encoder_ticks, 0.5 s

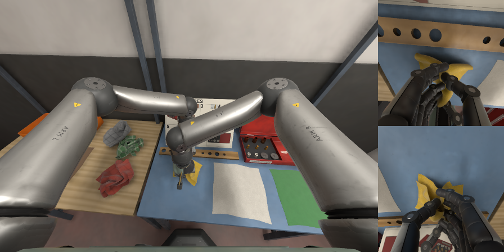R joints 97 3 -112 112 -72 -12 112, 416 21 70, 19 -2 -98, 7 100 0, 1, tips 0 -9 145, 23 0 145, 0 10 148, -23 1 146. L joints 98 6 -116 82 -69 21 -108, 500 18 73, -19 2 -98, -7 -100 -1, 0, tips 0 9 144, 23 6 144, 0 -9 148, -23 4 144. Torso joints 790. Base. Head 0 45. Camera 137 0 669, 70 0 -71, 0 -100 0
3154,2082,774,3323,1234,1917,3320,1,0,-9,145,23,0,145,0,10,148,-23,1,146,3160,2113,724,2985,1261,2286,820,0,0,9,144,23,6,144,0,-9,148,-23,4,144,790,0,0,2048,2048,2560

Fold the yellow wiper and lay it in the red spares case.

3179,2080,773,3334,1241,1936,3333,0,0,3,139,23,-1,145,0,-1,144,-23,-4,144,3169,2115,730,2992,1255,2290,824,0,0,-1,140,23,6,144,0,1,144,-23,4,144,793,0,0,2048,2048,2560
